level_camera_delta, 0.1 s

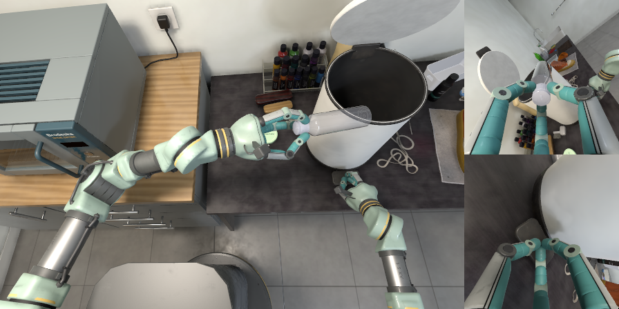R 316 879 278, -6 63 78, 84 -39 38, 2, tips 0 -10 147, 7 4 147, -8 2 146. L 97 482 266, 96 15 24, 20 25 -95, 23, tips 0 19 146, 17 -9 146, -18 -10 146. Camera 911, -9 91 40, 100 10 0

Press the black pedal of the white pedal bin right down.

R499503499499500500498t500505500i499500499m501501500 L500500500500500500485t500491496i486508493m516508492
